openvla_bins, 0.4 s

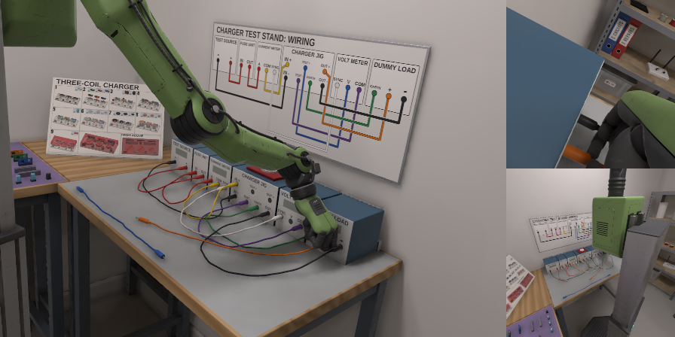R 160 197 1092, -7 88 47, 63 41 -66, 0, tips 14 37 106, 19 53 109, 7 45 64, -10 43 57. Base. Camera 536, 11 -95 -31

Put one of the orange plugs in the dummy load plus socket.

129 128 130 127 127 129 0 128 128 128 128 128 128 128 128 128 128 128 127 128 128 128
